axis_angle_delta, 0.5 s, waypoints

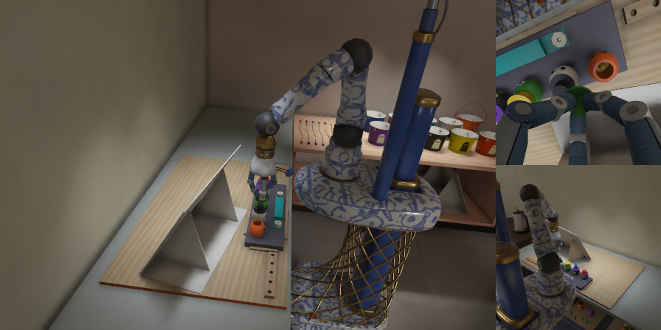R 348 253 165, 0 -1 -100, 79 62 -1, 9, tips 0 -12 146, 11 6 146, -11 6 146. Base. Camera 309 1219 787, 8 -88 -47, -99 -12 6

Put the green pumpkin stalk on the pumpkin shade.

position: 0.4 4.4 -4.0; rotation: 1.00 0.02 0.09 0.7; gripper: 0.0; thumb: 0.0 0.6 -0.3; index: -0.7 -0.4 -0.4; middle: 0.8 -0.4 -0.4
base: 0.0 0.0 0.0
